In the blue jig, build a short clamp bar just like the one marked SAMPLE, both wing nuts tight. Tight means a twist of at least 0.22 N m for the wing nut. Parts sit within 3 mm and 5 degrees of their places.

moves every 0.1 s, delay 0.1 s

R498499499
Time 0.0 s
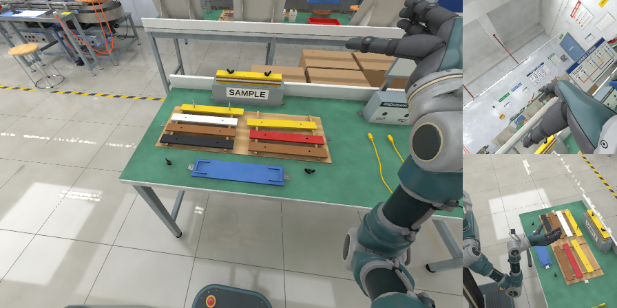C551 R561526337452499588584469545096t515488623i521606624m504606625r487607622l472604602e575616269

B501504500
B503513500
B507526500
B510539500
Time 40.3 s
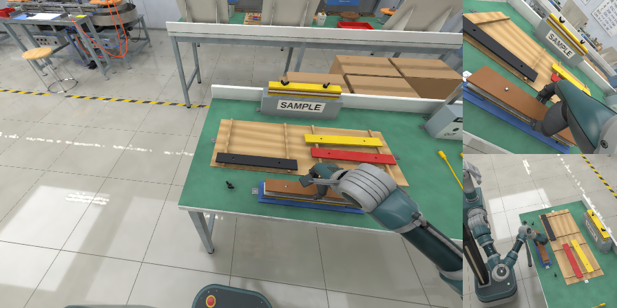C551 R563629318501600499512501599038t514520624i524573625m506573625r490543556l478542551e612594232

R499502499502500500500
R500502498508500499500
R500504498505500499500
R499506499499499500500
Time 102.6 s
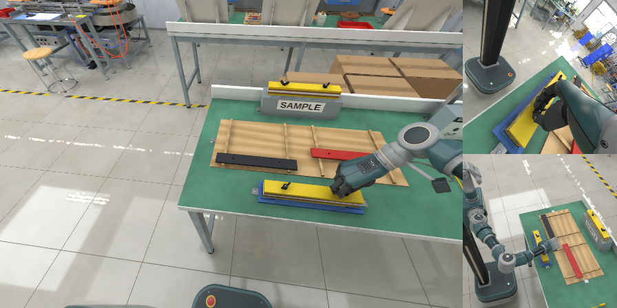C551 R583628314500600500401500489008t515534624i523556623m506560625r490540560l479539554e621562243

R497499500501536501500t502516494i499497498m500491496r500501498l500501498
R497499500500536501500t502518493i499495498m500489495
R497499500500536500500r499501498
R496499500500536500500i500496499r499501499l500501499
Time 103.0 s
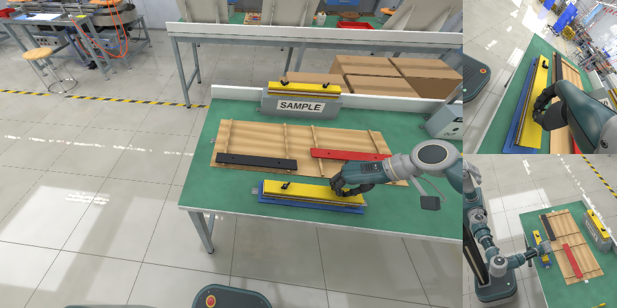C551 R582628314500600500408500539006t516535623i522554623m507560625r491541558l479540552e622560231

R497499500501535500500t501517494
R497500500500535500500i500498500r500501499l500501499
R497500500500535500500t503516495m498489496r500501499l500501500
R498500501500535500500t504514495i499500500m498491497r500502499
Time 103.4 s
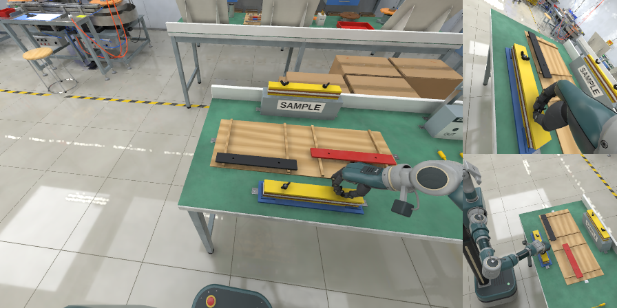C551 R582628315501600500438500578006t513535624i523552623m507560625r490542557l478541551e623557223

R498500501500534500500t505513496i500501500m499492497
R499500501500534500500t505511497i500502501
R499500502500535500500t506511497m499492497
R499500502500536500500t508510497i500501500
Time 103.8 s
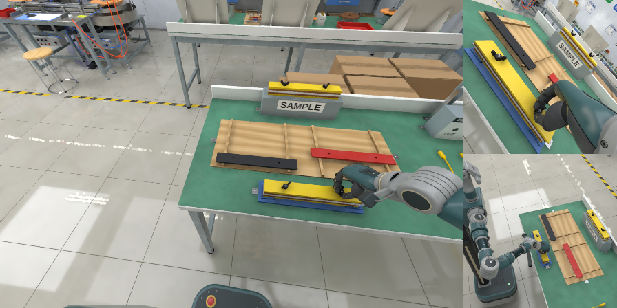C551 R582628315500600500480500598008t511534624i522553623m507561626r490543556l478542551e623557221

R500500502501537500500e501504517
R501500501500537500500t511511498
R501500501500537500500t512513497
R501501501499537500500t508516496i500498500m499490496
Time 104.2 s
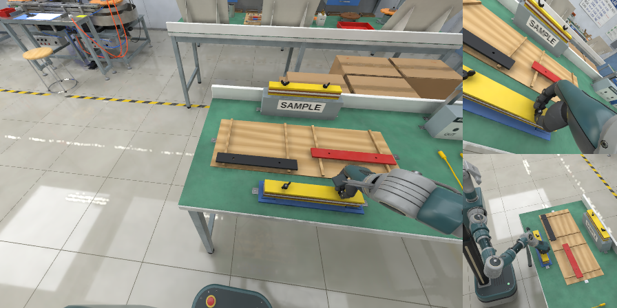C551 R582628316500600501530499595010t508533624i522554623m507562626r490543556l478542551e623559228

R501501500499537500500
R502501500499536499500t510515496
R502500499499531499500t512514497m498490497
R502500498499523500500t513512498i500501500e495503521
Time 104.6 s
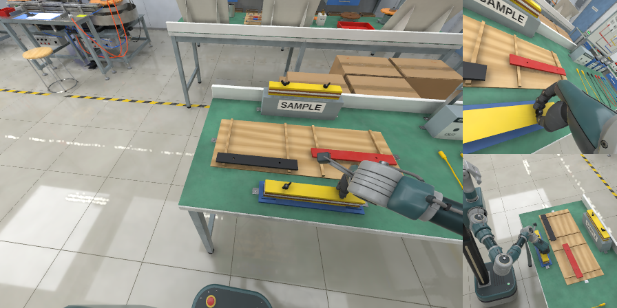C551 R582628317500600502572499570009t503533623i522552623m509562626r490543556l478542551e622563240

R502500498499514500500t513511499m497491497
Rt514510499i500502501
R501501497t514510499m497492497
Rt514509499i501501501
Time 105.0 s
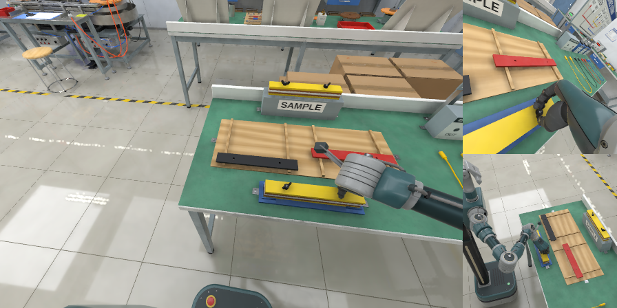C551 R582628317500600502584499554010t501532623i522553624m509563627r490543556l478542551e620564246

Rt513509499i501501500r500499501
R501501497498500500500t512503501i501507502m498498499r500499502l500500501
R501501496498497500500t512487502i501522502m499512500r500496504l501497503
R501501496499494500500t510474501i501530501m498525499r500498508l501498504
R501501496499492500500t509472501i499523500m499522500l501498507
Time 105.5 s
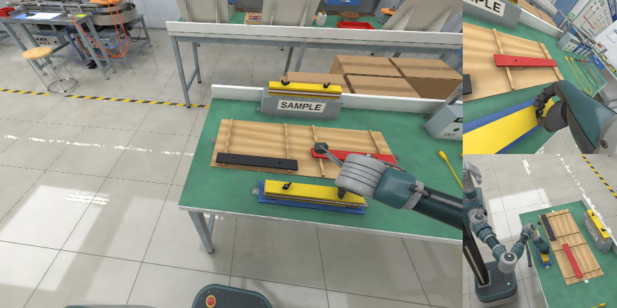C551 R582628317500600502583499556018t502530623i524563626m509564626r490541558l478541552e620564245

R500500498499491500500t507480499i499516499m497520498
R498499500500491500500t504492500m498510499r500500502
R498491500500494500500t503498500m499505499
R498482499500497500500r500500501
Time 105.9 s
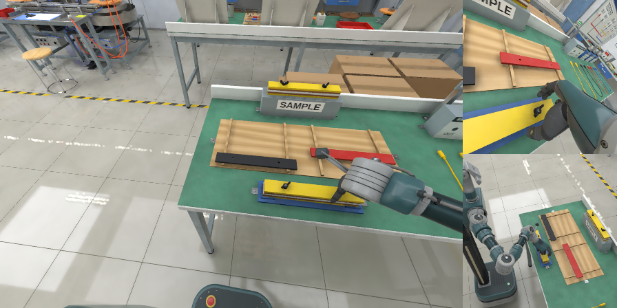C551 R582628316500600501575499566073t514502624i523589626m506591625r490540565l479539559e621563242

R501473500503498497500t500501500m500499500
R506469501507497493500
R510469501511497490500
R511473501513496489500
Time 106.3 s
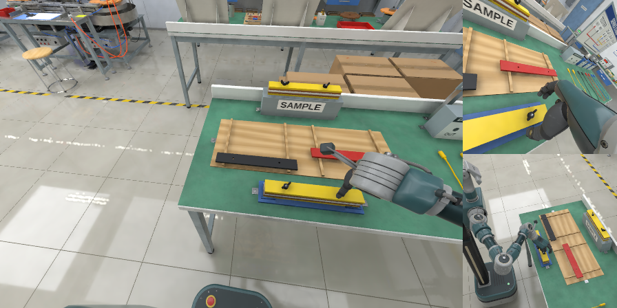C551 R584618317505600506572493569073t515503624i523590626m506591625r490540566l479539559e622561238

R512475502513496488500
R513475502513496488500
R515474503514495488500
R517474503514495488500
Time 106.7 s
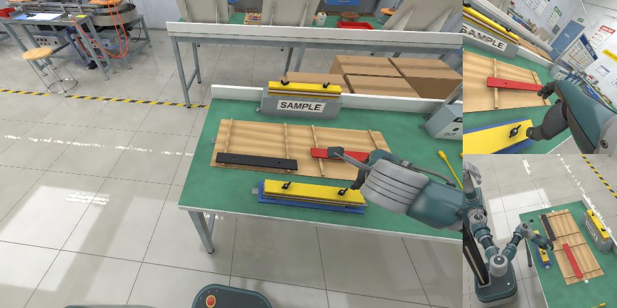C551 R590607318520595524565469569073t515503624i523590626m506591625r490540566l479539559e623559232

R519474503514496488500
R519474504514496488500
R520474504514496488500
R519476504514496488500
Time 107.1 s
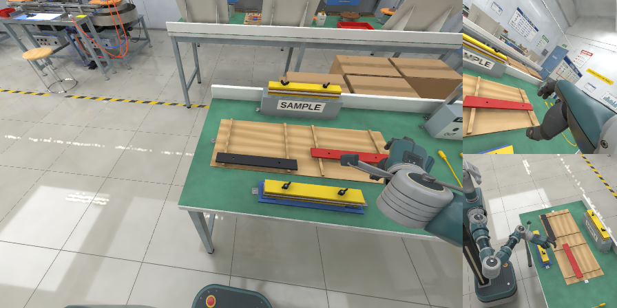C551 R598596321533584543553446565073t515503624i523590626m506591625r490540566l479539559e623556222

R516479503512496489500
R513483503510496491500
R508489502507498494500
hold
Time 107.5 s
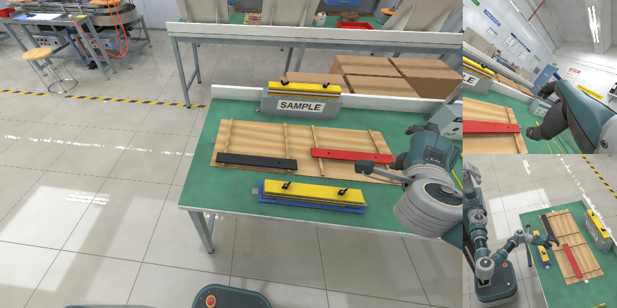C551 R606587323542570559540428557073t515503624i523590626m506591625r490540566l479539559e623554215

hold
hold
hold
hold
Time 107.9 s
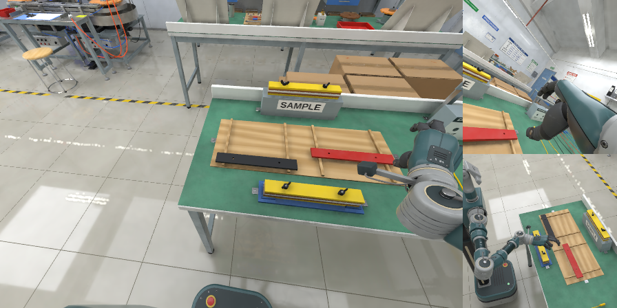C551 R607586324543567561538426555073t515503624i523590626m506591625r490540566l479539559e623554214

hold
hold
hold
hold
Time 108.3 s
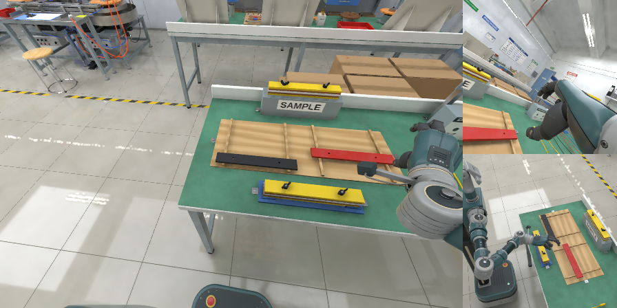C551 R607586324543567561538426555073t515503624i523590626m506591625r490540566l479539559e623554214

hold
hold
hold
hold
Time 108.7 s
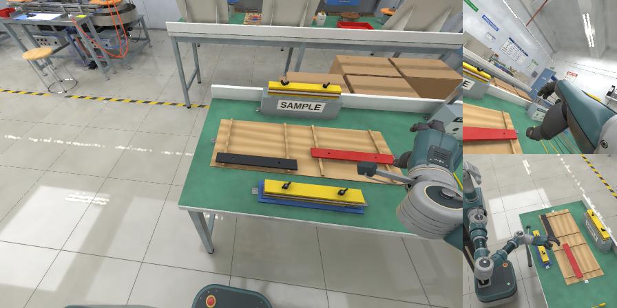C551 R607586324543567561538426555073t515503624i523590626m506591625r490540566l479539559e623554214

done
